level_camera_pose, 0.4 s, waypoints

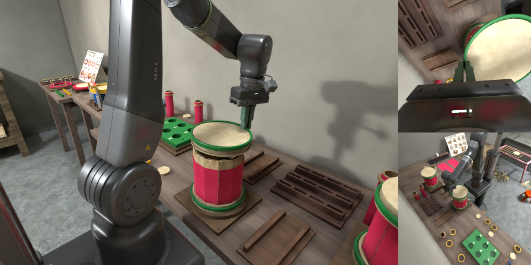R 140 300 656, -6 100 -1, -89 -6 -45, 5. Base. Camera 1401, -1 44 90, 100 2 0
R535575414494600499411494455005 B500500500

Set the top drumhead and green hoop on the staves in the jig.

R535577414495600498411494456000
